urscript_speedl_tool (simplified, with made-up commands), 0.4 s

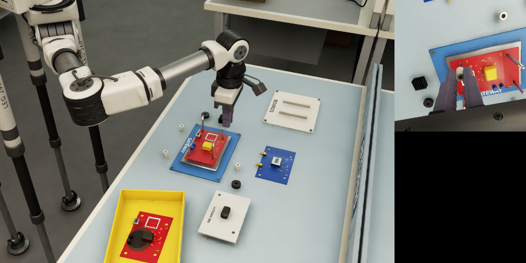R 87 747 957, 0 100 0, -34 0 -94, 11. Base. Camera 837, 0 63 77, 100 -1 0

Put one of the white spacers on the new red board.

speedl(in_tool([-0.022, 0.001, -0.001, 0.00, 0.00, 0.00]), a=5)
rq_move(235)
set_base([0.000, 0.000, 0.000])
